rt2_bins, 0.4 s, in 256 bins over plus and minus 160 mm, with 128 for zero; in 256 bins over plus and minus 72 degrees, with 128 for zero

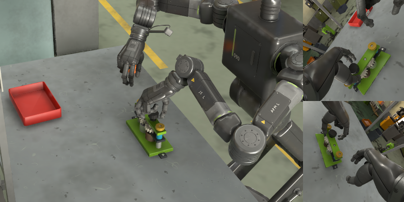R 430 -157 153, 0 0 -100, 77 64 0, 48, tips 15 15 124, 24 78 125, 6 78 125, -10 40 66, -21 39 60. L 434 15 113, 0 0 -100, -90 43 0, 48, tips 15 -15 125, 24 -78 125, 6 -78 125, -10 -40 66, -22 -39 60. Base. Camera 1080 1219 1106, -39 -73 -57, -90 43 6

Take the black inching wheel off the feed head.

0 128 128 128 128 128 128 133 128 130 128 129 126 128 128 126 128 128 128 128 128 128 128 128 128 130 128 128 128 134 128 125 128 128 130 128 128 130 128 128 128 128 128 128 128 128 128 128
